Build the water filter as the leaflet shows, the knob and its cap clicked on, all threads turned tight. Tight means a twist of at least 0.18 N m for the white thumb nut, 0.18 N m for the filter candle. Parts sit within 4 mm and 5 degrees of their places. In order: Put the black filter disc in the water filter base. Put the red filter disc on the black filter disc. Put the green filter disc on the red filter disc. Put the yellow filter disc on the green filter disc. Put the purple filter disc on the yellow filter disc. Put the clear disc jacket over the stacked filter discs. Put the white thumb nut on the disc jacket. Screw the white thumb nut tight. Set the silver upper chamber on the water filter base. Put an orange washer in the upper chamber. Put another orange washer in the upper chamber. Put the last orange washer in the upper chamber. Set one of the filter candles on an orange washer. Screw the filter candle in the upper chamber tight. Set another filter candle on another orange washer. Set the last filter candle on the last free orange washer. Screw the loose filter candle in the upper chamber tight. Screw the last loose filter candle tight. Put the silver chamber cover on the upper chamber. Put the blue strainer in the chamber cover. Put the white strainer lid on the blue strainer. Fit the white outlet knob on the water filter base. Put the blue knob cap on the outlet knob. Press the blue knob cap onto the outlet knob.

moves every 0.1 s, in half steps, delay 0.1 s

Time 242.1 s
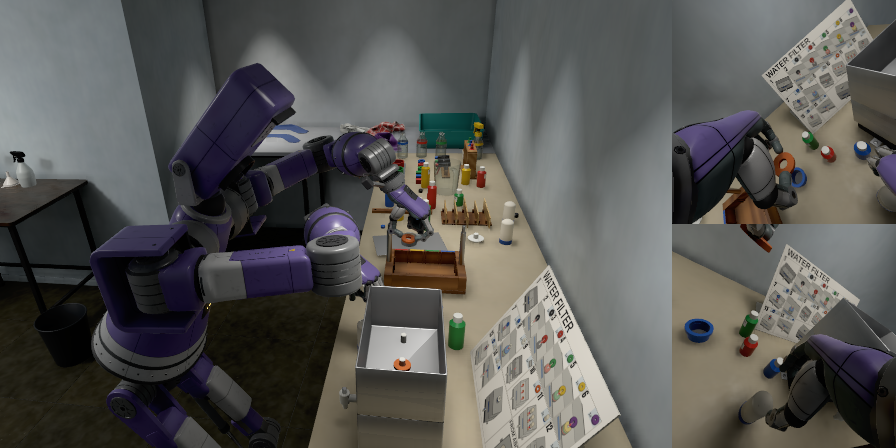C526 R510672489500600500582500443058t515511624i524584625m507584625r490540566e494614429 L539639508490599504407489534017t516476606i517432608m506456564r490457557e486604580

hold
hold
R498500499
R498504499
R498526499e498534496
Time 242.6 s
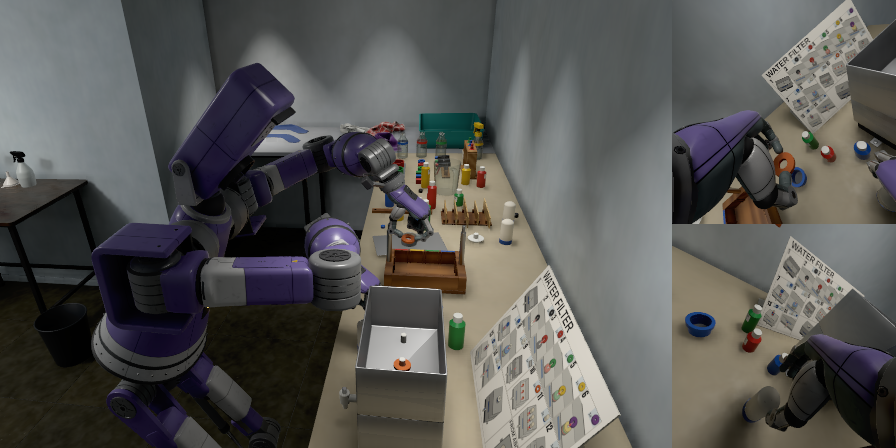C526 R510676489500600500582500443058t515511624i524584625m507584625r490540566e494616429 L539639508490599504407489534017t516476606i517432608m506456564r490457557e486603580

R497548498e493568495
R500556497e490574493
R500550500e490560498
R500532500e493534500
hold
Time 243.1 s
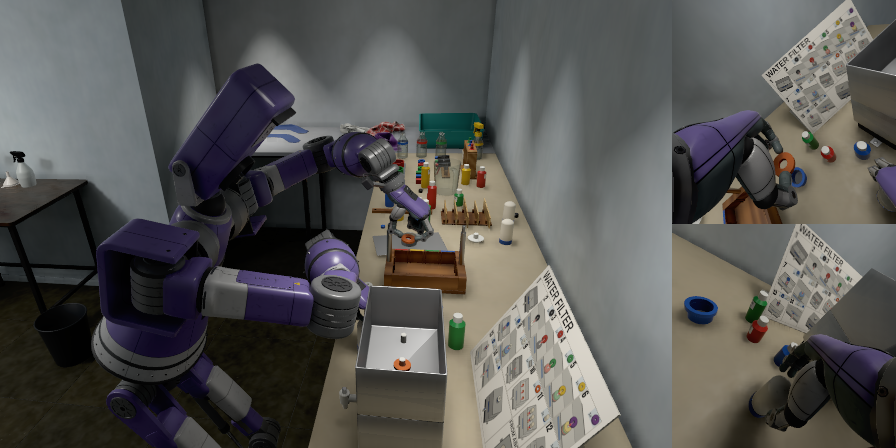C526 R510688488500600500582500443058t515511624i524584625m507584625r490540566e492631428 L539639508490599504407489534017t516476606i517432608m506456564r490457557e486604580

Lt501498499
hold
Rt500503500i500497500m500497500
Rt500508500i500491500m500492500
Rt500512500i500488500m500488500
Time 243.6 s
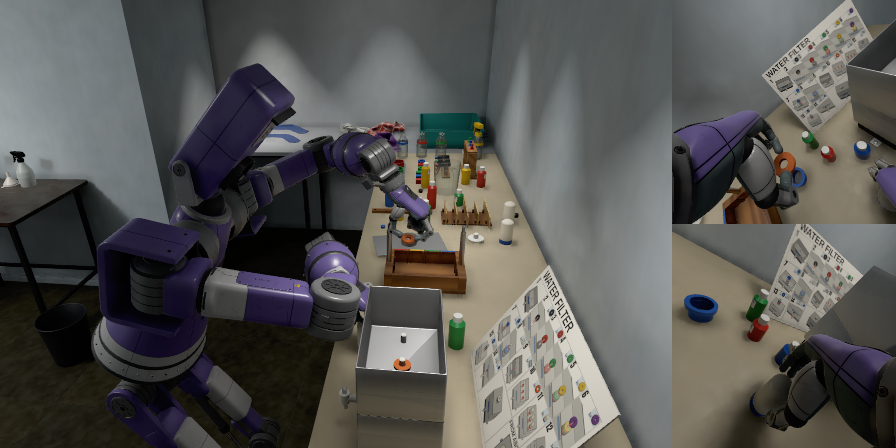C526 R510688488500600500582500443052t516513624i524581625m507581625r490540566e492631428 L539639508490599504407489534017t517476607i517432608m506456564r490457557e486603580

Rt499511500i500488500m500488500
Rt500502500i500499500m500499500
Rt500509498i499497499m500497498r500500498
Rt502519495i499493498m499493497r500500497
Rt502524493i499488497m499489496
